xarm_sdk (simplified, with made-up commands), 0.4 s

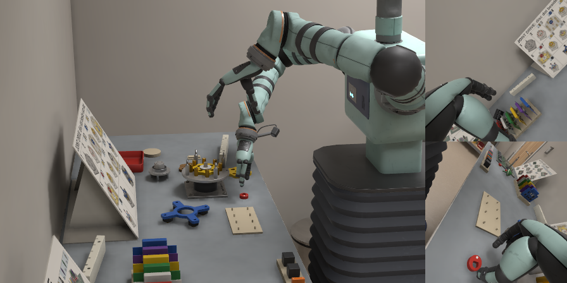R 341 -192 57, 0 0 -100, 43 90 0, 24, tips 13 14 105, 13 65 105, 6 36 62. L 437 239 404, 0 0 -100, -100 0 0, 81, tips 13 10 103, 18 -89 104, 3 -90 105. Base. Camera 646 1688 859, -11 -94 -34, -99 11 0
right.set_servo_cartesian([340.9, -192.5, 56.7, 179.9, 0.3, 154.5])
right.set_gripper_position(258)
right.move_thumb(13.0, 13.5, 104.6)
right.move_index(12.9, 64.8, 105.4)
right.move_middle(5.6, 36.3, 62.0)
left.set_servo_cartesian([436.9, 239.4, 404.4, -179.9, -0.1, -89.9])
left.set_gripper_position(850)
left.move_thumb(12.7, 10.3, 103.3)
left.move_index(17.8, -89.0, 104.3)
left.move_middle(3.4, -89.5, 105.2)
base.move(0.0, 0.0, 0.0)

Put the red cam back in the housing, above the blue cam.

right.set_servo_cartesian([341.4, -192.2, 30.1, 179.9, 0.3, 154.6])
right.set_gripper_position(264)
right.move_thumb(12.6, 12.8, 104.9)
right.move_index(12.7, 64.4, 105.5)
right.move_middle(5.6, 36.3, 62.1)
left.set_servo_cartesian([436.8, 239.4, 404.4, -179.8, 0.0, -89.9])
